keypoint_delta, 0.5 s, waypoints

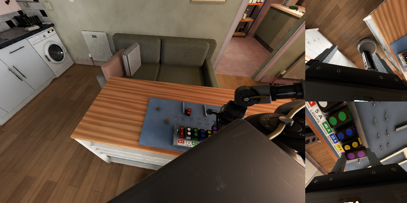R 377 629 303, 0 100 0, 32 0 95, 59. L -577 172 79, 0 100 0, 88 0 48, 110. Base. Head -29 50. Camera 740, 0 76 65, 100 0 0

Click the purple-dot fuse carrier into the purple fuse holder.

R524510484515500507487500494 B500500500
